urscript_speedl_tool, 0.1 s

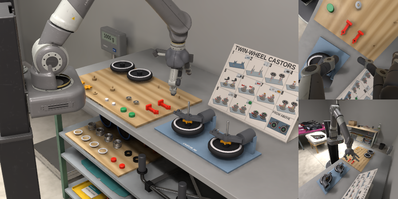R 115 759 1664, -1 100 9, 29 -8 95, 56, tips 0 -41 175, 30 125 157, 0 38 178, -30 119 162. Base. Camera 907, 0 44 90, 100 0 0

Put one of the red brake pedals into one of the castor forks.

speedl(in_tool([0.127, 0.086, 0.065, 0.01, -0.07, 0.70]), a=5)
rq_move(161)
set_thumb([0.000, 0.000, 0.000])
set_index([0.000, 0.000, 0.000])
set_middle([0.000, 0.000, 0.000])
set_ring([0.000, 0.000, 0.000])
set_base([0.000, 0.000, 0.00])
